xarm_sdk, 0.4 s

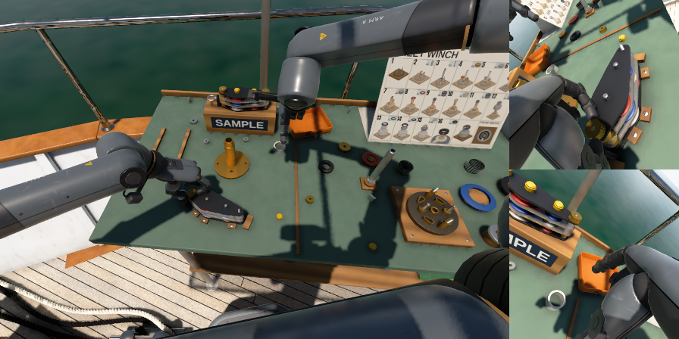R 581 -187 163, 0 0 -100, 91 -42 0, 71, tips 17 -13 122, 29 105 124, 6 44 75, -13 40 67. L 467 103 59, -1 3 -100, -22 97 3, 12, tips 17 -26 108, 26 -66 110, 6 -44 64, -13 -42 57. Base. Head -10 54. Camera 122 -13 609, 58 -10 -81, -17 -99 0
right.set_servo_cartesian([581.2, -187.2, 163.2, -179.9, 0.2, 65.2])
right.set_gripper_position(625)
right.move_thumb(16.6, -12.8, 121.9)
right.move_index(29.0, 105.0, 123.7)
right.move_middle(5.6, 43.7, 74.9)
right.move_ring(-13.1, 40.1, 66.5)
left.set_servo_cartesian([467.2, 103.5, 59.2, 178.4, -0.3, -167.1])
left.set_gripper_position(106)
left.move_thumb(17.2, -26.5, 107.6)
left.move_index(25.7, -65.8, 109.6)
left.move_middle(5.6, -43.9, 64.1)
left.move_ring(-13.4, -41.5, 56.5)
base.move(0.0, 0.0, 0.0)
head.move(-9.9, 54.0)

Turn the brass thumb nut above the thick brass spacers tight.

right.set_servo_cartesian([581.4, -186.6, 163.5, -179.9, 0.3, 65.2])
right.move_thumb(16.6, -12.9, 122.1)
right.move_index(28.7, 105.1, 123.7)
right.move_middle(5.6, 43.8, 75.6)
right.move_ring(-13.2, 40.1, 66.6)
left.set_servo_cartesian([465.5, 104.6, 57.2, 179.0, 1.0, -123.2])
left.set_gripper_position(128)
left.move_thumb(17.2, -25.5, 107.6)
left.move_index(25.6, -67.9, 108.7)
left.move_middle(5.6, -43.9, 68.1)
left.move_ring(-13.4, -40.5, 60.5)
base.move(-0.1, 0.0, 0.0)
